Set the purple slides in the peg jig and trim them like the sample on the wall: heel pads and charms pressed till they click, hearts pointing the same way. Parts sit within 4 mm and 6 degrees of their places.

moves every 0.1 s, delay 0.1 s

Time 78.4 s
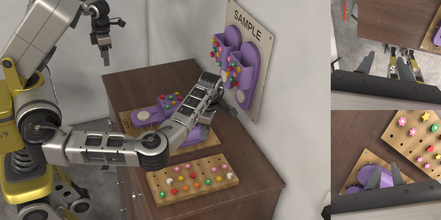C540 R535717466500600500464500407025e492673410 L439698556500600500532500405056e376650592

R526513460
R524512464
R519508472
R513506481
R506503490
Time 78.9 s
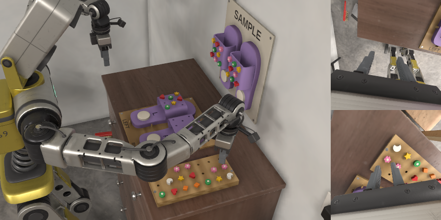C540 R547723447500600500464500407025e491675403 L439698556500600500532500405056e376649592

hold
R500500500
hold
R500501501500499500500
R500503501500497500500
R500506501500495500500
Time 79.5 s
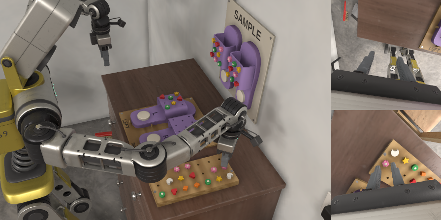C540 R548724446500600500465500406025e491675402 L439698556500600500533500405056e376649592

R500509500499494500500
R500510500499493500500
R500511500
R500512500
R500507500
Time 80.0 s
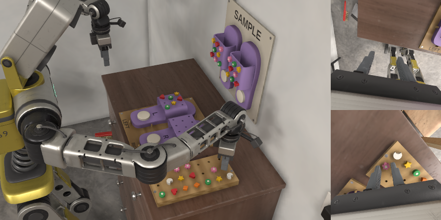C540 R548728446500600499474499403025e491677403 L439698556500600500532500405056e376649592

R500502500
hold
R500500500500499500475
hold
hold
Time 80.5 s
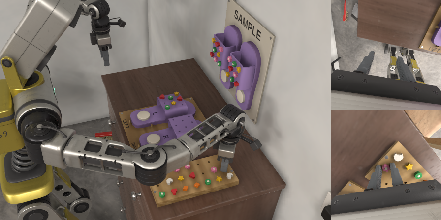C540 R548730446500600499475499403017e491678403 L439698556500600500532500405056e376649592

hold
R500495500
R500485500
R497477506500502500500e501487502
R491473517500504500500e501485506
